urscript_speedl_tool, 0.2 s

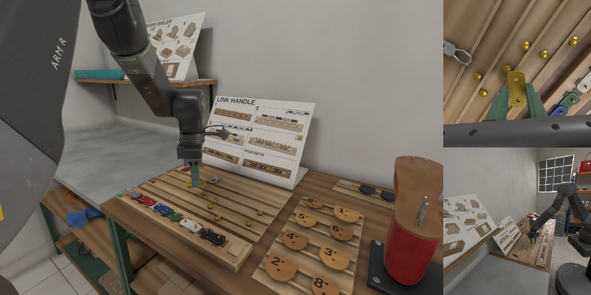R -80 312 562, 0 100 1, 6 1 -100, 25. Base. Camera 381, 0 35 94, 100 1 0

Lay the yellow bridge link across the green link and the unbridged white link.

speedl(in_tool([-0.054, 0.209, 0.012, 0.01, -0.03, 1.23]), a=5)
rq_move(216)
set_base([0.000, 0.000, 0.00])
